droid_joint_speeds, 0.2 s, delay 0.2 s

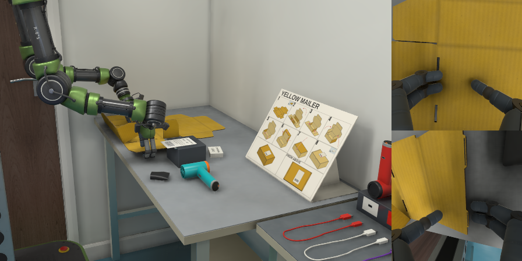R joints 18 2 78 55 -98 72, 445 -203 811, 1 31 -95, -2 -95 -31, 46, tips 0 -32 130, 12 31 131, -12 32 131. L joints 0 1 82 40 -75 73, 518 154 807, 27 2 -96, -6 -100 -4, 46, tips 0 32 130, 12 -31 131, -12 -31 130. Torso joints 732. Base. Camera -80 -1746 1429, 41 86 -31, 90 -43 0

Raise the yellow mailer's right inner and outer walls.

[-0.21, 0.07, -0.04, 0.19, 0.16, 0.08, 0.63, 0.000, 0.000, 0.000, 0.000, 0.000, 0.000, 0.000, 0.000, 0.000, 0.00, 0.00, 0.00, 0.00, 0.00, 0.00, 0.56, 0.000, 0.000, 0.000, 0.000, 0.000, 0.000, 0.000, 0.000, 0.000, 0.000, 0.000, 0.000, 0.00]
